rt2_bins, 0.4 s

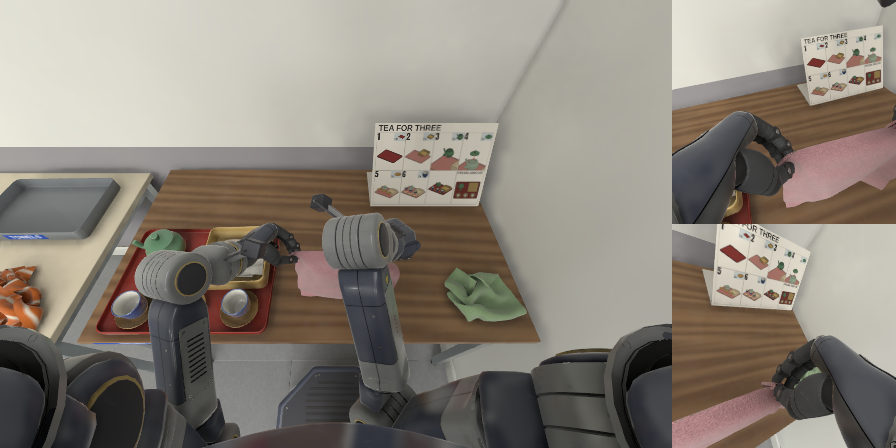R 361 -97 296, 2 0 -100, 69 -72 2, 0, tips 16 45 122, 24 56 125, 5 54 124, -10 43 56, -22 42 51. L 359 91 288, 1 -54 -84, -100 -1 -1, 0, tips 15 -43 122, 24 -57 125, 7 -56 124, -10 -43 56, -22 -41 51. Base. Head 0 54. Camera 105 1 766, 58 0 -81, 0 -100 0

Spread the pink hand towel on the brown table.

0 125 131 125 127 132 113 255 128 128 128 128 128 128 128 128 128 128 128 128 128 128 128 126 131 132 130 128 126 255 128 128 128 128 128 128 128 128 128 128 128 128 128 128 128 128 128 128 128 128
